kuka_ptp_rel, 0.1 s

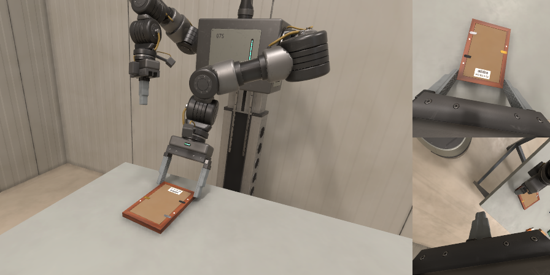R joints 125 15 -130 114 -44 7 -155, 517 -110 1006, 20 13 -97, 31 93 19, 0. L joints 85 15 -108 89 -65 -34 167, 626 122 840, 50 4 -86, 8 -100 0, 99. Torso joints 730. Camera 1044 426 1161, -82 -46 -34, -51 85 8

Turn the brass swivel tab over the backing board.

R: GRIP(0.2)
L: GRIP(89.3)
